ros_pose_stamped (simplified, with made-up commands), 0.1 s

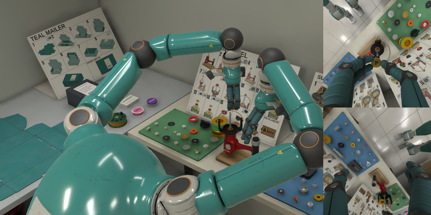R 482 -157 254, 1 0 -100, -90 43 0, 126, tips 0 -75 146, 12 74 147, -12 74 147. L 568 77 218, 0 0 -100, 62 78 0, 15, tips 0 16 145, 12 -15 147, -12 -17 147. Base. Camera -537 -1011 1153, 51 69 -52, 77 -63 -8
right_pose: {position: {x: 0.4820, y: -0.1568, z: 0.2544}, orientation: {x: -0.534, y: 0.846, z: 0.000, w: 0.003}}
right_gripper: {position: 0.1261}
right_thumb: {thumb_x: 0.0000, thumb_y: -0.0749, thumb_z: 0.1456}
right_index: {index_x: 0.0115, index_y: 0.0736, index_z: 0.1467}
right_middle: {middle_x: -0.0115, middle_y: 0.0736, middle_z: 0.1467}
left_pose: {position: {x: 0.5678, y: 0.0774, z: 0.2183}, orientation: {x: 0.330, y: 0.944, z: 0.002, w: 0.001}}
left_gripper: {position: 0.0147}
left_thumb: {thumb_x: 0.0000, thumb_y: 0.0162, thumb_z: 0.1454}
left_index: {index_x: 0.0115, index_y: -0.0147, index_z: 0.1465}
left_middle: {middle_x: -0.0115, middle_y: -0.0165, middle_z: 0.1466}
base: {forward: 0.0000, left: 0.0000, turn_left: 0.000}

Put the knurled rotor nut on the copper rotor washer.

right_pose: {position: {x: 0.4822, y: -0.1565, z: 0.2541}, orientation: {x: -0.534, y: 0.846, z: 0.000, w: 0.003}}
left_pose: {position: {x: 0.5677, y: 0.0735, z: 0.2126}, orientation: {x: 0.334, y: 0.943, z: 0.002, w: 0.001}}
left_gripper: {position: 0.0002}
left_thumb: {thumb_x: 0.0000, thumb_y: 0.0074, thumb_z: 0.1426}
left_index: {index_x: 0.0115, index_y: -0.0082, index_z: 0.1445}
left_middle: {middle_x: -0.0115, middle_y: -0.0112, middle_z: 0.1449}
base: {forward: -0.0002, left: 0.0001, turn_left: 0.000}
